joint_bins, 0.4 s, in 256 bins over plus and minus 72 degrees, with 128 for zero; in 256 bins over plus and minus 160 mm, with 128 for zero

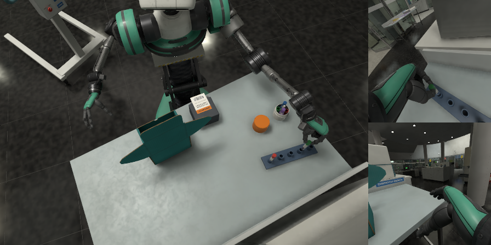R joints -52 12 52 139 69 -19 24, 327 -457 101, 75 26 -61, 57 -73 39, 96, tips 15 -12 123, 21 106 124, 4 106 125, -13 107 122, -28 104 102. L joints 65 24 -12 62 3 -85 58, 704 411 138, 21 -13 -97, -52 -85 1, 3, tips 15 -33 124, 16 -59 125, 7 -44 68, -10 -40 60, -21 -40 55. Torso joints 228. Base. Camera 952 -94 1099, -45 2 -89, 23 97 -9

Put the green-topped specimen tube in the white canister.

128 128 128 128 128 128 128 255 128 128 128 128 128 128 128 128 128 128 128 128 128 128 128 114 142 138 154 160 126 92 0 128 128 128 128 128 128 128 128 126 128 127 127 127 128 126 128 128 128 128
